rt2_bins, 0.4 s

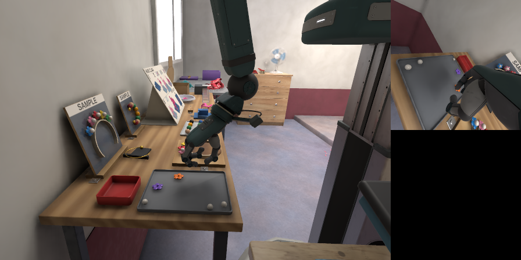R 406 162 45, 2 -8 -100, 87 50 -3, 8, tips 18 31 106, 18 64 108, 6 44 74. Base. Camera 340 659 327, 15 -93 -34, -99 -17 1

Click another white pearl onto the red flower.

0 96 178 127 123 129 175 233 128 128 128 128 128 128 128 128 128 128 128 128
